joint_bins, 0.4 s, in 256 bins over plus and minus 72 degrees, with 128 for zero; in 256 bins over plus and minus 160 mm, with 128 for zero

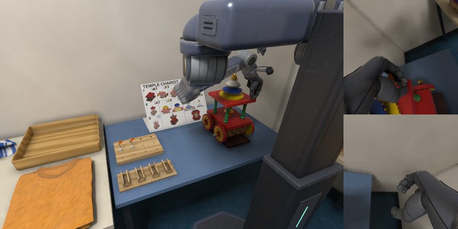R joints 73 94 -70 94 67 -85 49, 513 -420 402, -1 0 -100, 87 -50 -1, 42, tips 15 18 124, 23 76 125, 6 75 125, -10 40 66, -21 39 60. L joints -19 56 -62 84 41 -74 15, 334 -245 226, 1 1 -100, -31 95 1, 4, tips 16 -35 124, 24 -53 125, 6 -55 125, -10 -43 56, -22 -42 51. Torso joints 658. Base. Camera -343 458 625, 82 -30 -49, -35 -94 -2

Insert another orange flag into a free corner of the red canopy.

128 128 128 128 128 128 128 111 128 128 128 128 128 128 128 128 128 128 128 128 128 128 128 128 128 128 128 128 128 128 32 128 137 130 129 122 129 128 121 130 128 128 128 128 128 128 128 128 128 128
